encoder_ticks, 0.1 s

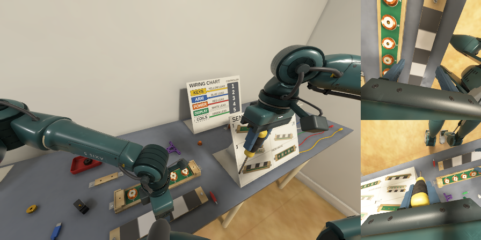R joints 128 66 -104 127 -66 96 -132, 330 -252 265, 1 1 -100, -23 97 1, 29. L joints 97 18 -106 126 -93 75 34, 283 25 88, 0 0 -100, -96 -29 0, 80. Torso joints 419. Base. Head -8 34. Camera 117 -12 515, 82 -11 -56, -14 -99 0
3500,2798,861,3494,1296,3144,543,29,3155,2254,839,3480,993,2896,2434,80,419,0,0,2048,1958,2439

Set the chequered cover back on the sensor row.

3500,2797,861,3493,1296,3144,542,0,3145,2251,830,3476,981,2892,2436,80,419,0,0,2048,1959,2438
